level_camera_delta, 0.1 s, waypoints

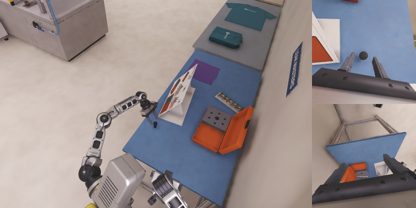R 103 909 285, 18 90 39, -90 0 43, 110. L 50 1141 765, 45 82 -35, -61 0 -79, 52. Base. Camera 1218, 4 78 62, 100 -6 0

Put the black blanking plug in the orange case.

R500501500500501501500 L504515497500500500500
